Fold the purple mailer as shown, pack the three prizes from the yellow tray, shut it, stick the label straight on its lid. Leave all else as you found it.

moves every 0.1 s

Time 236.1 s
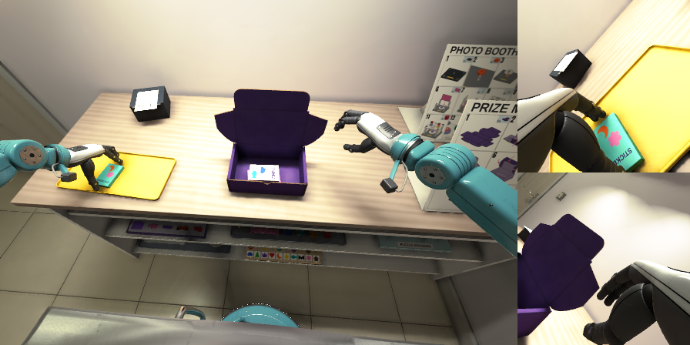C555 R555600353468579553459438567040t515519625i521574626m504574625e616580250 L381635350499600500477500403095t515510623i521403627m504398625e371563259 E505554

hold
Lt501497501
hold
L500503499t501496501
L501500500
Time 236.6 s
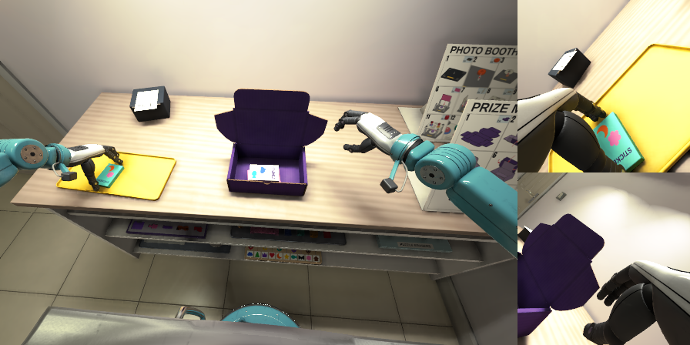C555 R555600353468579553459438567040t515519625i521574626m504574625e616580250 L381635349499600498477498403094t515509624i521403627m504398625e372563260 E505554

L501500502
L501501503
L501504503
L500505502t500501500
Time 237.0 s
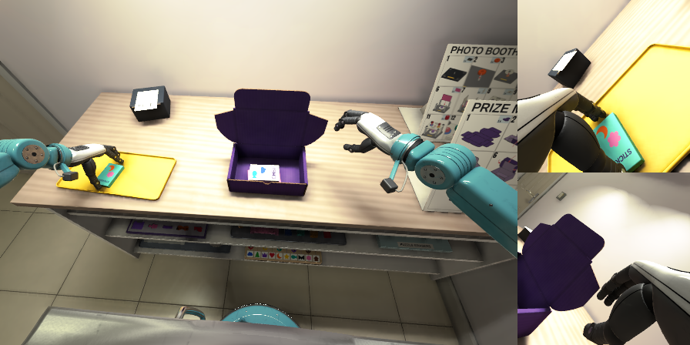C555 R555600353468579553459438567040t515519625i521574626m504574625e617580250 L382635350499600499477499403092t516507624i521403627m504398625e372563260 E505554

L500504500
Li500494498
Li500493498
Li500493497
